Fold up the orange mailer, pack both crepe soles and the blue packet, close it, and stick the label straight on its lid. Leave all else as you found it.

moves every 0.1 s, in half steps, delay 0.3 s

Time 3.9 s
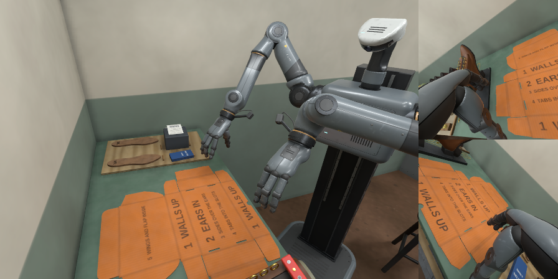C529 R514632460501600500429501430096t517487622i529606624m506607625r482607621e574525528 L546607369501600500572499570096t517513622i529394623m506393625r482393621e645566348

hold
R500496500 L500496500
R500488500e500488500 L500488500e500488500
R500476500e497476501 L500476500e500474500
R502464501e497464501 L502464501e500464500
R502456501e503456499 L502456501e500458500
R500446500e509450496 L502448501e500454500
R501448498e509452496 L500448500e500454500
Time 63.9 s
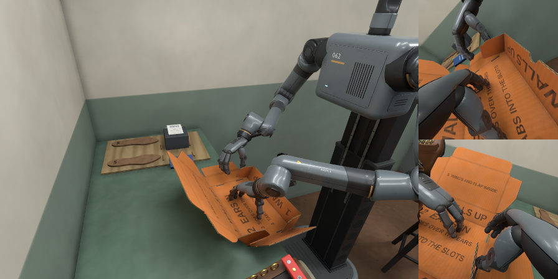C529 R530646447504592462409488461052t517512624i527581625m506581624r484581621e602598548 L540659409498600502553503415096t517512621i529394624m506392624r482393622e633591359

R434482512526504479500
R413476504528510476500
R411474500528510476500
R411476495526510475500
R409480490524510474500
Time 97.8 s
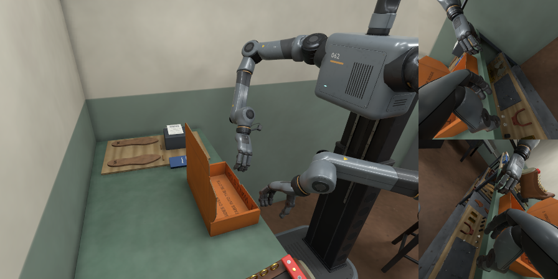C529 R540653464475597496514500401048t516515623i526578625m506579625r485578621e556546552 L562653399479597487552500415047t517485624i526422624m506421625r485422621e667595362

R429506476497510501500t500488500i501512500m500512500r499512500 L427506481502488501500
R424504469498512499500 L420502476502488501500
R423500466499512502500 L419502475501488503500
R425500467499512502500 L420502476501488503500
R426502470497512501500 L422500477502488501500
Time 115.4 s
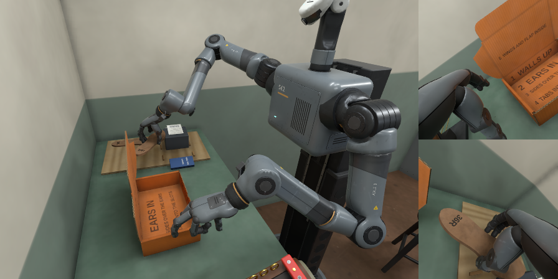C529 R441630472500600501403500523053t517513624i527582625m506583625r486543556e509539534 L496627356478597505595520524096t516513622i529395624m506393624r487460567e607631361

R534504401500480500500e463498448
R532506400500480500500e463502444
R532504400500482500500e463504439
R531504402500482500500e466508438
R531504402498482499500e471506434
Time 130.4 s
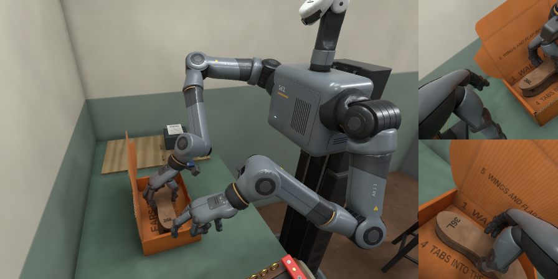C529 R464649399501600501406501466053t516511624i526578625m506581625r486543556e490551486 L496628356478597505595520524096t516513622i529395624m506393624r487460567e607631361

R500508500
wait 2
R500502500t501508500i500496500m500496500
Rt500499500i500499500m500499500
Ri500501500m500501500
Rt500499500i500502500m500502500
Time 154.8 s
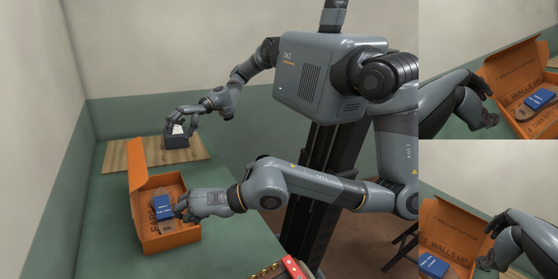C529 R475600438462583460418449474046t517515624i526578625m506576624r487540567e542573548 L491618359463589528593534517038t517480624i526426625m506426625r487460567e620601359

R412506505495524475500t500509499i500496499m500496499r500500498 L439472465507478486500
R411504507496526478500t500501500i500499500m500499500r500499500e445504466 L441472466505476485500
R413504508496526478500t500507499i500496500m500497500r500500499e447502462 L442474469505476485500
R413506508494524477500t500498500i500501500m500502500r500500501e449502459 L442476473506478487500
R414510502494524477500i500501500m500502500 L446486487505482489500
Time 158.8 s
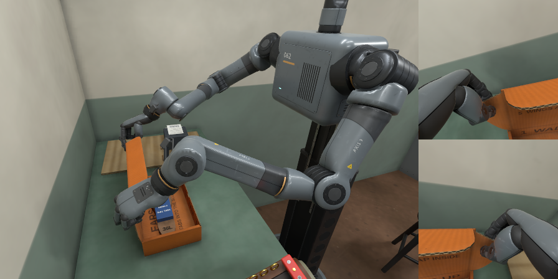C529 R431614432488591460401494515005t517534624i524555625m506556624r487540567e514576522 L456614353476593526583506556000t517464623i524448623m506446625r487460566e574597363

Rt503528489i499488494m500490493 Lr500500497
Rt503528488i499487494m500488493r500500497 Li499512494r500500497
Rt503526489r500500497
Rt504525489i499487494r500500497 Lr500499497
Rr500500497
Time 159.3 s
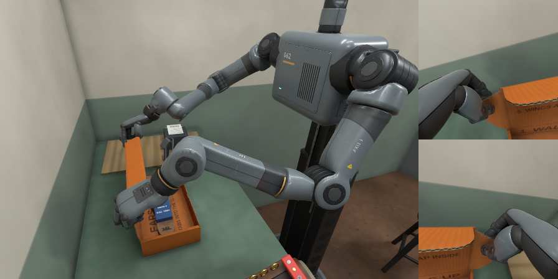C529 R431614432488591460401494515000t517537623i524551624m506553623r487540564e514576522 L456614353476593526583506556000t516461622i524448623m506446624r487460561e574597363

Rr500500497
Lr500499499
R504498502498506499500r500501497 L506500501501492503500
R507498504496518500500 L512500504504476504500e516510508
R512498504493524501500 L515498505508466506500e517510506
R512498504493526501500r500501499e508514493 L514498507508464506500e517508502
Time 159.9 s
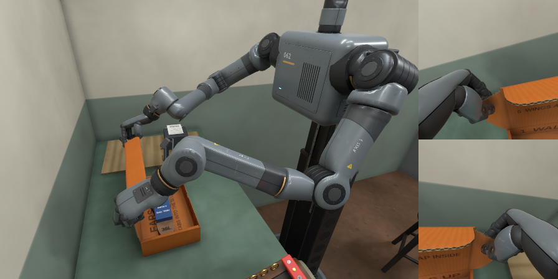C529 R431614432488591460401494515000t516538623i524551624m506553623r487540559e514576522 L456614353476593526583506556000t516461622i524448623m506446624r487459557e574597363

R513498502493526501500 L514500507508464506500e513508506
R512498499495526502500 L514500507508464506500e511508514
R510500498495526502500 L513500511506464505500e506504510
R511500496493526501500 L510500512506464505500e502502505
R513500496493526501500 L510500512507464508500e499502502
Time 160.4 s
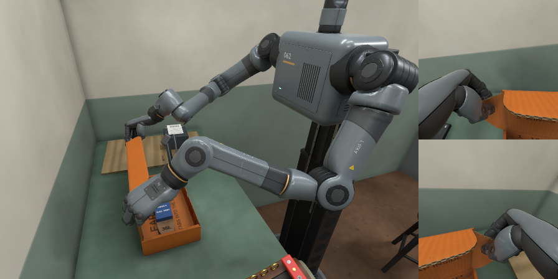C529 R433614433479588458407495537000t516538623i524551624m506553624r487542557e516581519 L459614355462590523560505579000t516461622i524449623m506445624r487458557e579600365

R513498496495526502500 L508500515507464508500e496500504
R513498493495524502500 L507500517505464507500e490496502
R512498490494524504500 L504500518505464507500e485496504
R509500491495520502500 L502500514505472507500e487496504
Lt507475489r500499499e492498503
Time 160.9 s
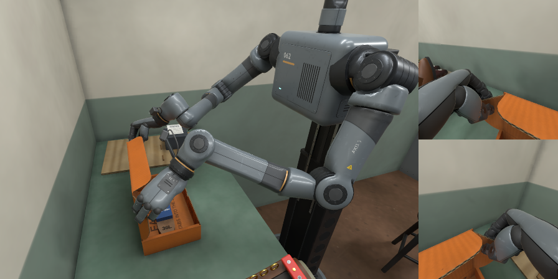C529 R435614432468586460418496557000t516538623i524551624m506553623r487542557e517585515 L461614357452587513533504594000t515461622i524449623m506444624r487458557e579601366

hold
hold
hold
R510500494499494502500t503513495i499493497m500494497 L505498512500504500500t504487496i500506498m500508497
R517500493500490500500t500501500i500499500m500499500 L511500519500508500500t499500500i500501500m500501500
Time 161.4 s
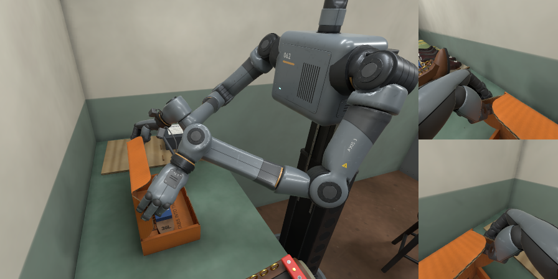C529 R436614432462585463427497568000t516538623i524551624m506553623r487542557e518587510 L462614359447584505514503599000t515461622i524449623m506445624r486457556e577600366

R521500493500488500500t500499500i500501500m500501500 L513502524500510500500t500501500i500499500m500499500
R523500494500488500500t499498500i500500499m500502500 L514502525500512500500t500502500m500498500
R522502491502488501500t500497500i500500499m500502500 L513502524498512499500t500503500i500500499m500498500
R521502490502488501500t500496500i500499499m500502500 L513504524499512497500t500504500i500501499m500498500
R521502486501488498500t500491500i501507499m500510500r500499504 L507504526501510498500t500509500i501493499m500491499r500502504
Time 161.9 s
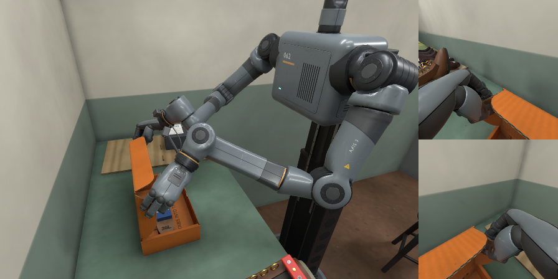C529 R439614431463585461423496564001t516537623i524556625m506554624r487542557e519587512 L465614362447585507518504598001t515461623i524444625m506443625r486457556e579601366

R519502480501490498500t500487500i501511498m500516500r500498506 L502504528500508500500t501514501i501488499m500486499r500501505
R517502475500490500500t500488500i501514498m500515500r500498506 L498504530498506499500t501513501i501487498m500487500r500500506
R517502475500490500500t501492501i501510497m500509501r500499506 L496504530499506497500i501492498r500501506
R519500476500492500500r500500504 L498504530501508498500t501504500i500498498r500501505
R515500483502490501500i500497498 L500502522500510500500i500503499r500502504
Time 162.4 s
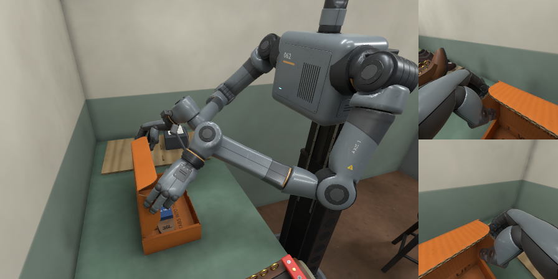C529 R445614429467585460418495557031t516525623i526575625m506569624r487540562e521588514 L467614368448585509525505597031t516475623i526425625m506430624r487458561e582602367

R496496513504480506500i499493500e501480538 L506498487495520502500i499507500e523496467
R477492546507468513500i499490500r500500501e504462576 L513494448487530504500i499510500e546490436
R469488563507464517500i499490501e512454589 L517490430483534507500i499509500e559486427
R469490567507466517500i499493501e517452582 L518488428485536508500i499506501e560480429
R470492556506464514500i500497501 L512490437487536509500i500502501e553474435
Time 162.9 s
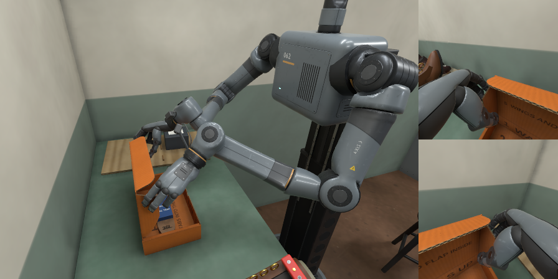C529 R445614429469585458412491547039t517521624i527580623m506573625r487540566e521587517 L468615368449585512536508593038t517479623i527421623m506427624r487460566e584602365

R470496543503464513500i500500501 L504496448489536508500i500500501
R470500525500464509500 L493500461493536505500
R472504511499464506500 L485502472497536505500
R473502504497464505500 L483502480497536505500
R476502504497466505500 L485502481497534505500
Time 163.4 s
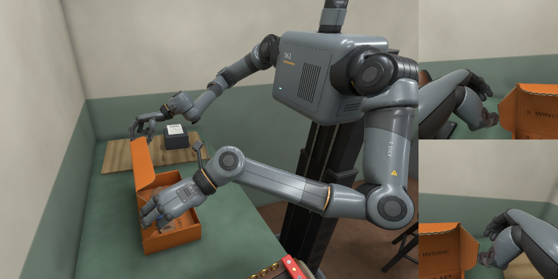C529 R437613444472583452404477515035t517521624i526572624m506573625r487540567e524574537 L471613352448583519563523574035t517479623i526428624m506427624r487460566e598596347

R485500504498478504500 L491500487500522504500
hold
L502500501500500500500
hold
hold
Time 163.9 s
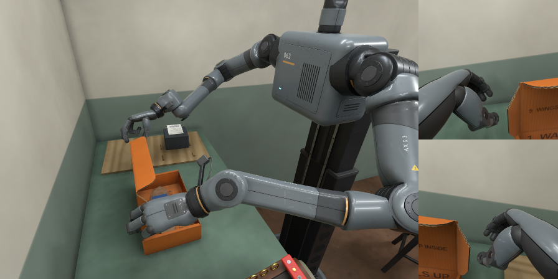C529 R431613444483582445404473489036t517521624i526573625m506573625r487540567e522566540 L467613347451581532580527554035t517479623i526428625m506427624r487460566e600586335

L500502500
hold
L500502500
hold
hold
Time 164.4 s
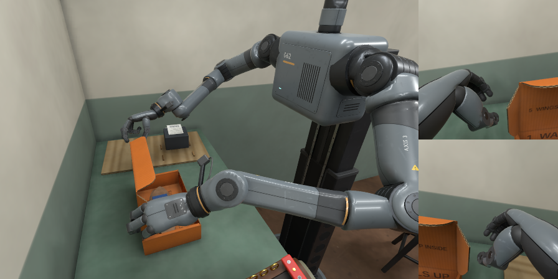C529 R431613444483582445404473489036t517521624i526573625m506573625r487540567e522566540 L467613348451581531579527554035t517479623i526428625m506427624r487460566e600587335

hold
R488502487499484502500 L483504503499516502500
R478506473500468504500 L466506505498532504500
R480504463500464504500 L462502514498536504500
R496502458498466504500 L470500528498532504500
R516498468498478504500 L493498532498520504500
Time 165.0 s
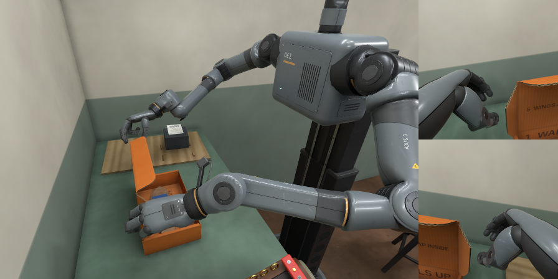C529 R430614442488581443407471478036t517521624i526573625m506573625r487540567e518563538 L464614349454581536585529544035t517479623i526428625m506427624r487460566e596582331

R532496480498492504500 L512498535498508504500
R538496483497500505500 L517496538497502505500
R533498479496500507500 L512496539499500506500
R526498471497500505500 L501498538499500506500t501501500
R516500468497500505500 L491500536499500506500
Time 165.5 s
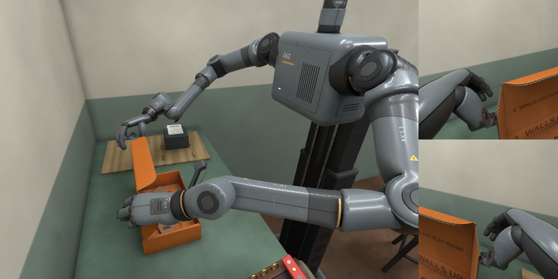C529 R433614434496580441413468463035t516521624i526573625m506573625r487540567e514560536 L462614356458580542590532530035t516479623i526428625m506427624r487460566e592577328

R509500478498500504500 L494502521
L498502508t503501501
Rt503500500
hold
hold
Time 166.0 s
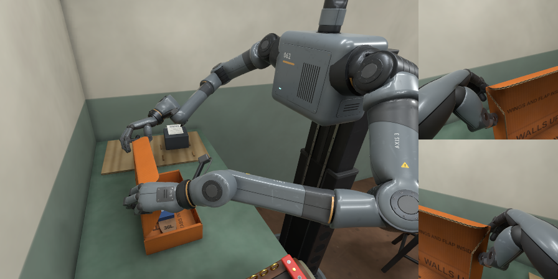C529 R438614428492579439415463464036t515521624i526573625m506573625r487540567e518569534 L462614364454579541588536529035t515479623i526428625m506427624r487460566e593585334

Lt503500500
Rt504500500
R503500499 L503502504499498502500
R519510503499500502500 L515510510498500504500t503500500
R537520507499498506500 L532520516497502505500
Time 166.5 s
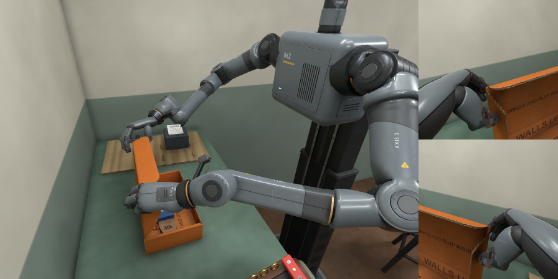C529 R438614428492579439415463464036t516520624i526573625m506573625r487540567e518569534 L461614364454579541589536529035t516479624i526428625m506427624r487460566e593585334

R546526512499498506500t503500500 L542526519496502504500
R547528513499498506500t502500500 L544526520495500506500t502501500
R545530513500498509500 L543530517495502506500
R543532513500496509500t501500500 L540532518495504506500t501501500
R538538510499494511500 L537538516493506510500
